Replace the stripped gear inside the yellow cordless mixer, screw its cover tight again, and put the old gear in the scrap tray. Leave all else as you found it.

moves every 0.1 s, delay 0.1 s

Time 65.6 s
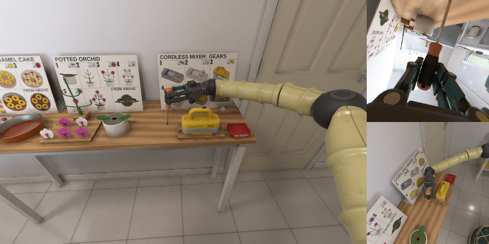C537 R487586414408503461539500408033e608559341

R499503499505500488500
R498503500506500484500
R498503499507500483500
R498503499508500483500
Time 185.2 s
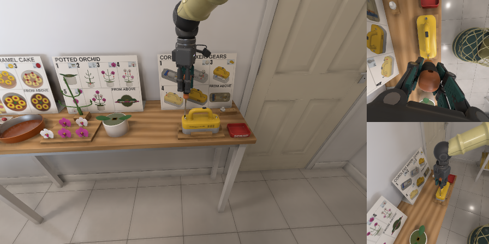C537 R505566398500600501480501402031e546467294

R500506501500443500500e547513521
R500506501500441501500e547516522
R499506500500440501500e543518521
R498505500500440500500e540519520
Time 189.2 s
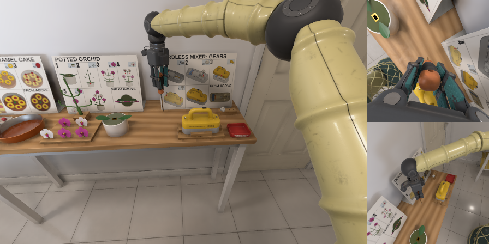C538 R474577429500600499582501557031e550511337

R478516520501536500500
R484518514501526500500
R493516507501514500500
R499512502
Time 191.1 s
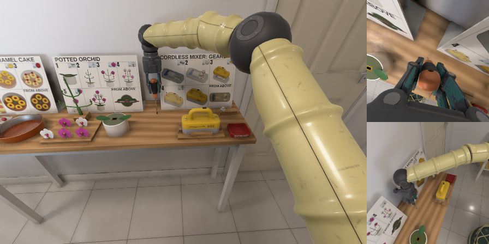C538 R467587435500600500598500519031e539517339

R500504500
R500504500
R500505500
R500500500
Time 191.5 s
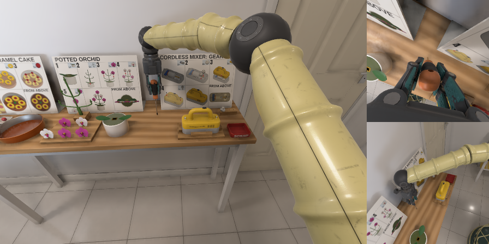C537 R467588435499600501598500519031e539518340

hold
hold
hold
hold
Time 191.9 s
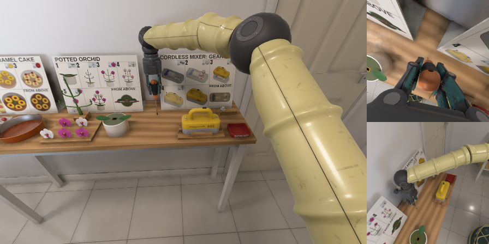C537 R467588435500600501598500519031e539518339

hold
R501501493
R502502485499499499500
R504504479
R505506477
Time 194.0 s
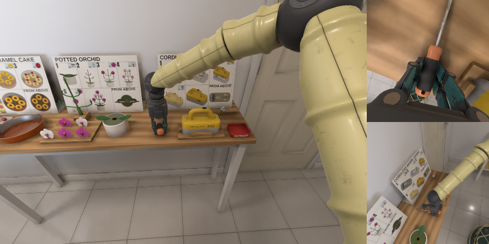C538 R475622397500600500598500520045e557505332

hold
hold
hold
R500492500
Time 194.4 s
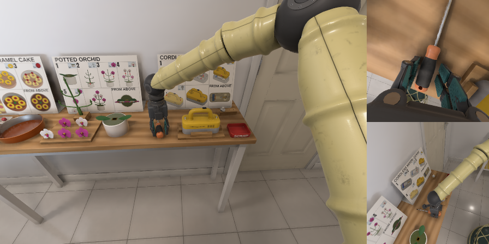C538 R475622397500600500598500520047e557505333

R501483500
R507473500500495500500e514492494
R514467500500488500500
R524465502500479500500
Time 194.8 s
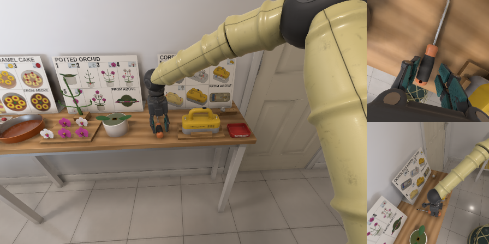C537 R477614397500600500597500525047e562501330

R532465502500472500500
R535466502500469500500e546500493
R536466503500468500500e546503493
R537466503500468500500e543503492
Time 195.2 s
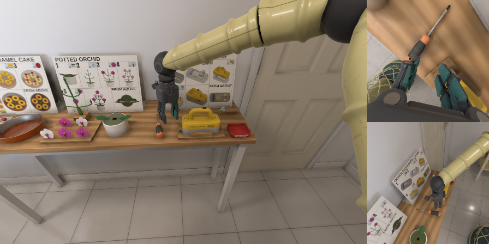C537 R490599397500600500578500562047e580500326

R537467503500468500500e540503490
R538471502500468500500e539506491
R540478503500468499500e539509491
R545487504500468499500e540512492
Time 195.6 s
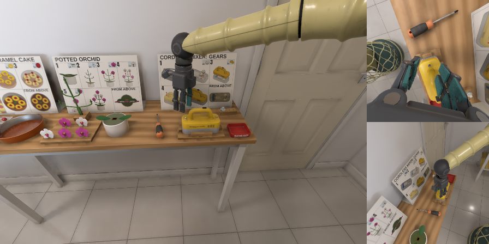C537 R507586398499600500541500591047e598502321

R544496503500469500500e539515492
R532501502500475500500e528513495
R515503501500482499500e514510499
R503503500500490499500
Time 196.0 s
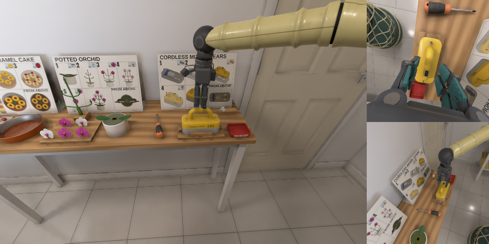C537 R522584398499600500501500600047e610508318

hold
hold
hold
hold
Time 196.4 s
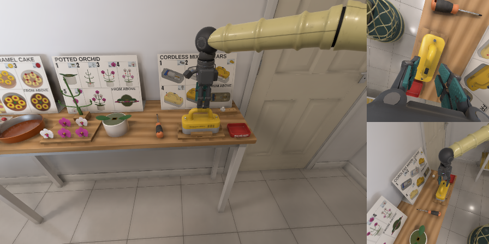C537 R523584398500600500495500600047e611508319

hold
R499500500
hold
hold
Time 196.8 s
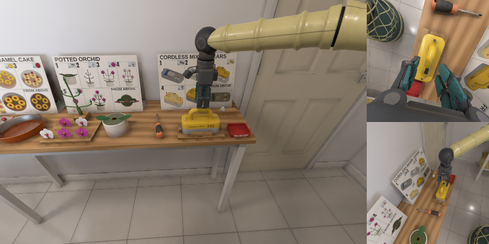C538 R522584398500600500495500600047e610508319

hold
hold
R499506500
R498513500
R499518501
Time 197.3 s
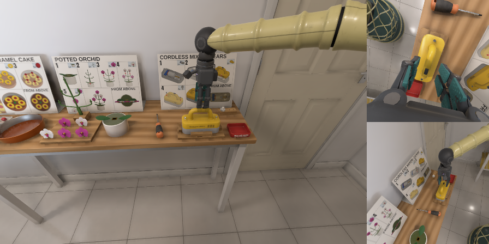C537 R522586399500600500495500600047e610509320

R499518501
R500517500
R500515499e503508504
R500511499
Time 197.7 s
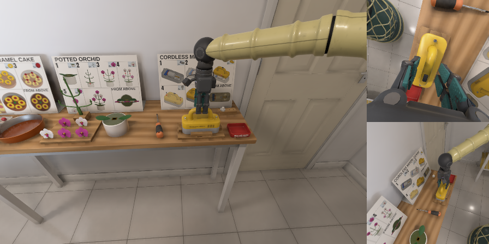C537 R522594399500600500495500600047e610512321

R500507500
hold
hold
R500500500500501500460
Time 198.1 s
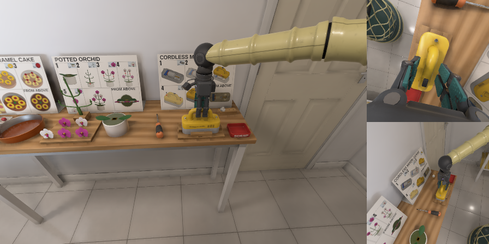C537 R522596399500600500495500600047e611513322

R500500500500501500460
R499500500500500500460
R499500500500499500479
R500500500
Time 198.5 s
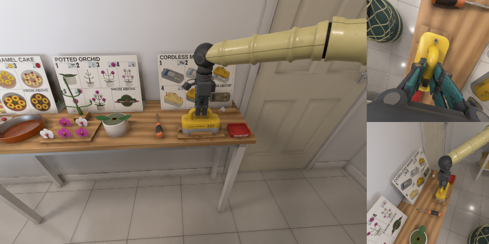C537 R522597399500600500496500600019e610512322

R500498500
R500496500
R499493500
R499493499
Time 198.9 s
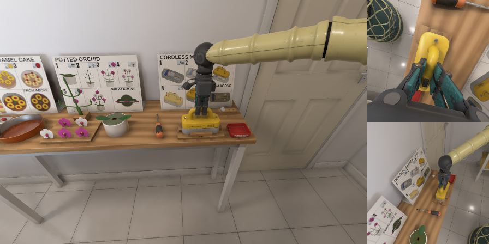C538 R522596399500600499495501600019e610512321

R500495499
hold
R500498500
hold
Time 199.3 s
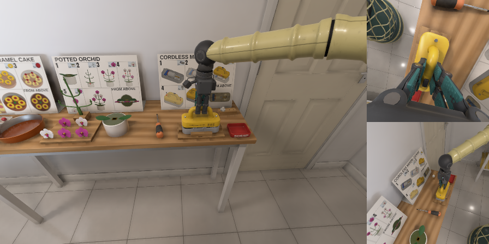C538 R522594399500600500495500600019e610511321

R499498500
R500493500
R500486501
R497482509e494497501
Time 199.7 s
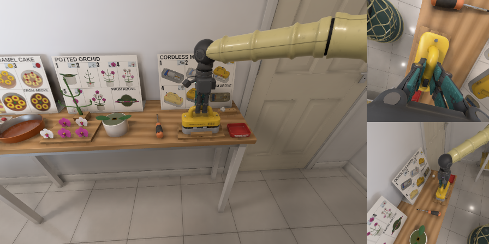C538 R522592399500600500495500600019e610510320

R493482519e487500507
R489492531500501500500e478505515
R486503540e472512522
R486516540e472519524
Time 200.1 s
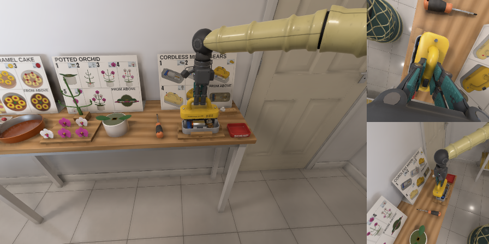C537 R519587409500600499496501600019e602513327

R487525537e474522523
R489531535e475524522
R490533532e478524520
R493530520e486519514
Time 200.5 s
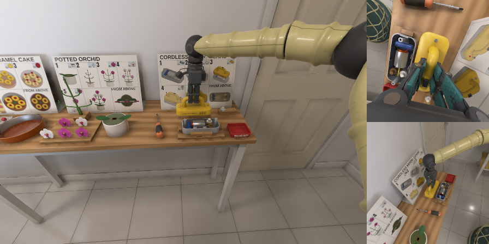C537 R514597425500600499496501600019e591523337

R497524508e495512507
R499516501e500507503
R500512499e501505502
R500508500e501503501
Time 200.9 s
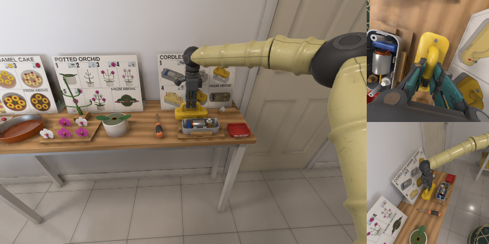C537 R513607429500600500496500600019e590527339

R500504500500501500528e500502501
R499501499
R499501499500500500500
R500500500
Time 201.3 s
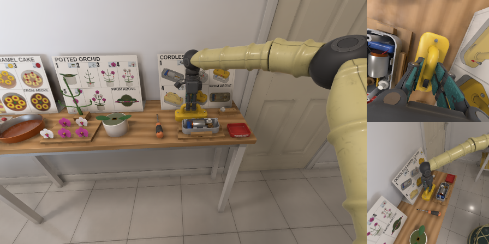C537 R513609428500600500497500600048e590527339

hold
hold
hold
R500488500
R500477499500501500486
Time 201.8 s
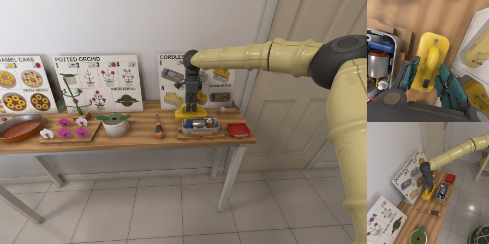C538 R513607428500600500497500600048e590526338

R502468495500505500500
R507469489500511500480e509482489
R517480476500524500500e521477482
R525496463499537500500e529473475
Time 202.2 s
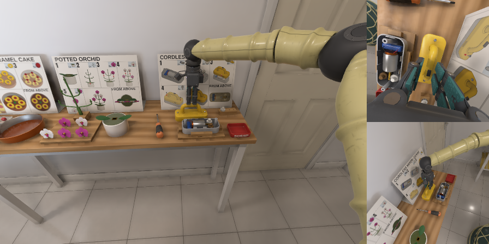C538 R515596425500600500509500600026e594518333

R530502457499545500500e532470469
R530503456499547500500e529470467
R529504456499546500500e526470466
R527503459499542500500e521473468
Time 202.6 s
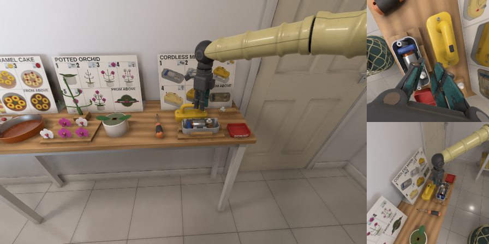C537 R527597407500600501568499573026e606505319

R521502469499532500500
R513502481499520500500
R506501491498510500500
hold
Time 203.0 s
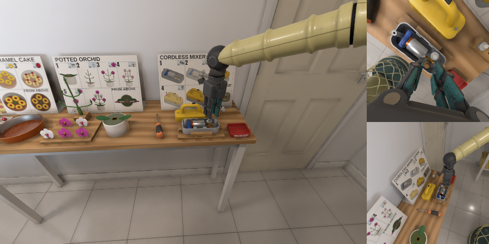C537 R535598395500600500592500539026e610498311

R500500500
hold
R499501500500499500497
R500504499
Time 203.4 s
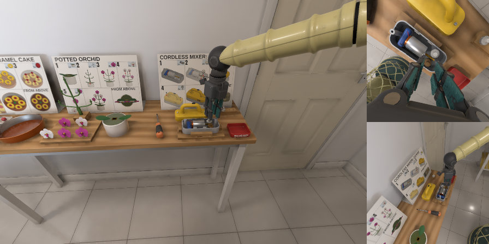C538 R535598395500600500592500538026e610498311

R500508499500500500494
R501513499
R500518499
R500518499e502507505
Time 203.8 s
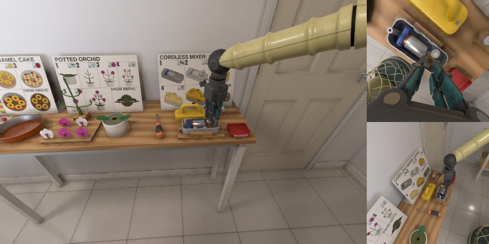C538 R535602394500600500592500539020e610500312

R500516499e502507505
R500513499e501505504
R500510500
R500506500
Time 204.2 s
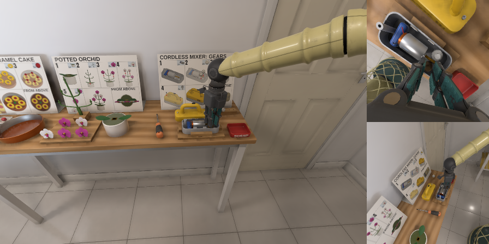C538 R535609394500600500592500539020e610502314

R500504500
hold
hold
R499500499501500500487
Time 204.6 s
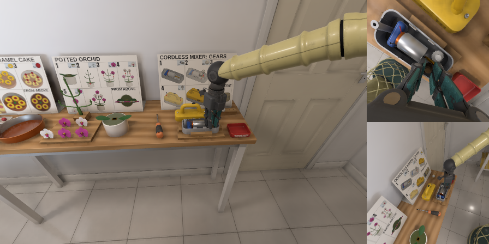C538 R535611394500600500592500539020e610503315

hold
R500499500500500500500
hold
hold
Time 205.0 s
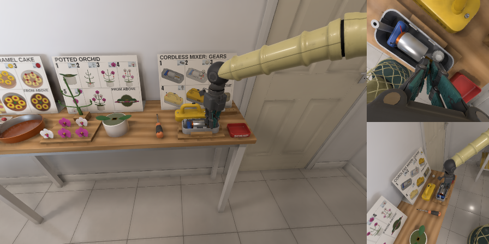C538 R535611394500600500592500539007e610502315

R500498500500500500497
R500496500
R500493499
R500490499
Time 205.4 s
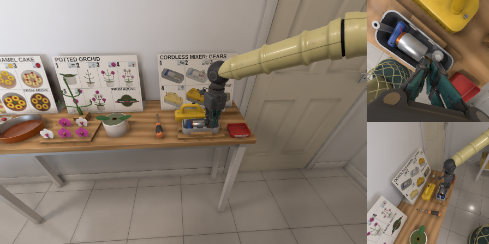C538 R535610394500600500592500539006e610502314

R499487500
R499486500
R500491500
R500497500
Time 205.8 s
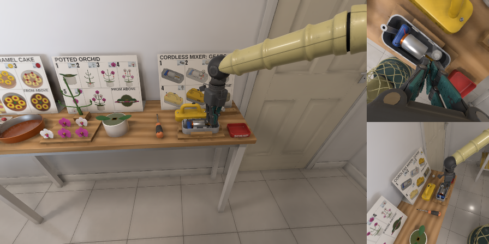C538 R535604394500600500592500539006e610500312

R500500500
hold
R500498499
R500491500e503500498
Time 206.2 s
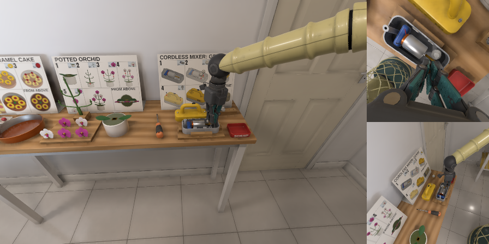C538 R535604394500600500592500539006e610500312

R501483500e504497495
R506475500e506494491
R513472501
R528484503
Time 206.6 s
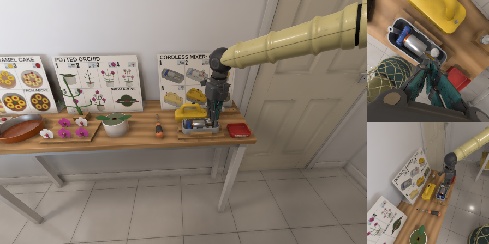C537 R538594394500600500592500539006e613497308

R542500504e526506487
R546515504e529513490
R544522504e526515493
R539525503e523515494
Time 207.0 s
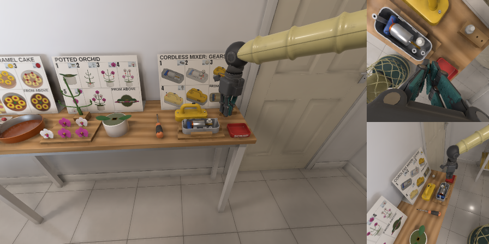C537 R554597395500600500592500539006e623502304

R535523503e520513495
R527517502e514509496
R517510501e509506497
R506504500
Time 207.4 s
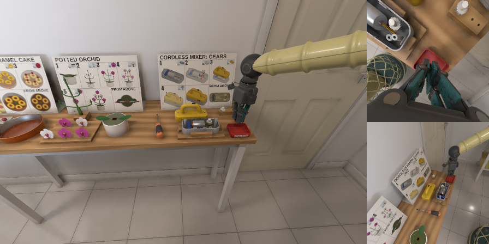C538 R568606396500600500592501539006e630507302

R501501500
hold
hold
hold
R500503500
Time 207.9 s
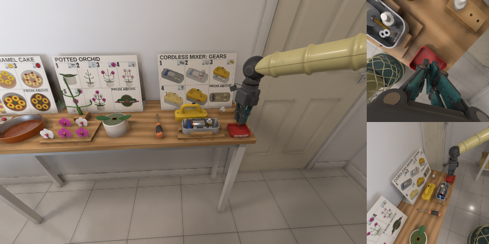C538 R569607396500600500592500539006e630507302

R500507500
R500512500
R499515500
R499514500
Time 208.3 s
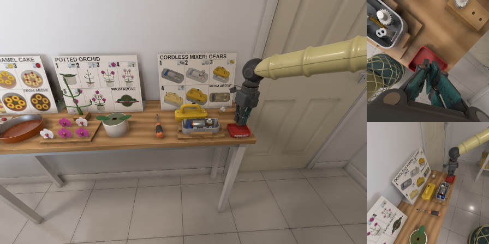C537 R569612396500600500592500539006e630508303

R499511500
R500508499
R500505499500500500526
hold
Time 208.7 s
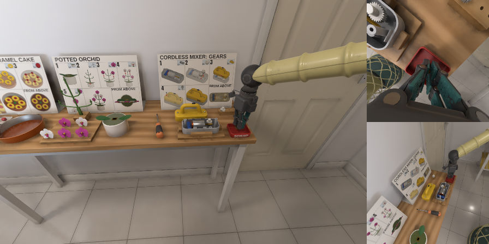C538 R569615396500600500592500539006e630509305

hold
hold
hold
hold
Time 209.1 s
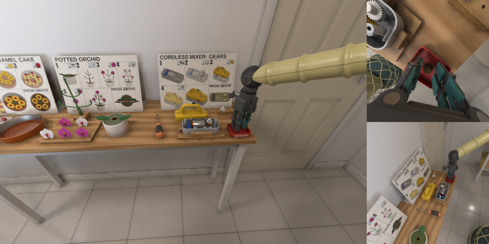C537 R569615396500600500592500539032e630509305

R499493500e502500498
R499486503e501498497
R496484516e493499506
R491486530500500500503e483502517
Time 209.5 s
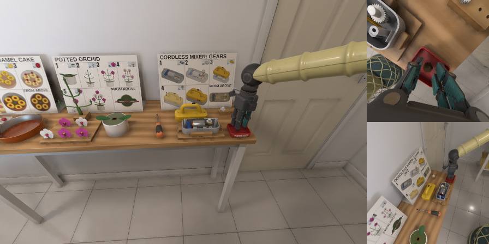C537 R569612397500600500592500539032e629509305

R487490541e476506525
R487491546e473510528
R487491547e472512529
R487492547e471513528
